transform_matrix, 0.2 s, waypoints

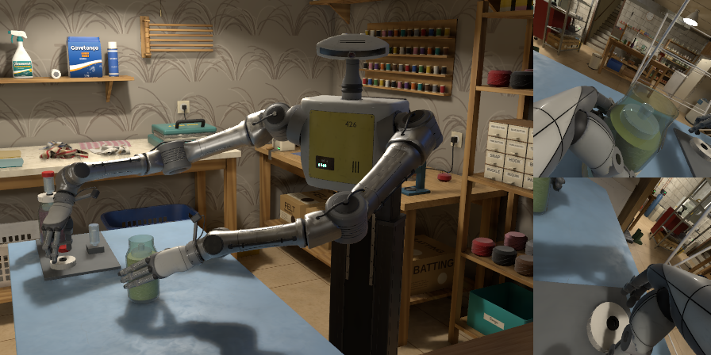R 660 -662 53, 0 0 -100, 91 41 0, 82, tips 10 -2 135, 22 106 136, 5 87 133, -11 43 72. L 665 -310 83, -7 -87 -50, -100 8 0, 104, tips 9 10 133, 25 -112 135, 7 -113 135, -11 -113 131. Base. Camera 1655 758 674, -81 -54 -23, -56 83 0
right matrix: -0.408 0.913 0.002 0.660 0.913 0.408 0.000 -0.662 -0.001 0.002 -1.000 0.053; gripper: 0.082; thumb: 0.010 -0.002 0.135; index: 0.022 0.106 0.136; middle: 0.005 0.087 0.133; ring: -0.011 0.043 0.072
left matrix: -0.039 -0.997 -0.066 0.665 -0.494 0.076 -0.866 -0.310 0.869 -0.001 -0.496 0.083; gripper: 0.104; thumb: 0.009 0.010 0.133; index: 0.025 -0.112 0.135; middle: 0.007 -0.113 0.135; ring: -0.011 -0.113 0.131
base: 0.000 0.000 0.000

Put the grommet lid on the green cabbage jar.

right gripper: 0.104; thumb: 0.009 -0.010 0.133; index: 0.025 0.113 0.135; middle: 0.007 0.112 0.135
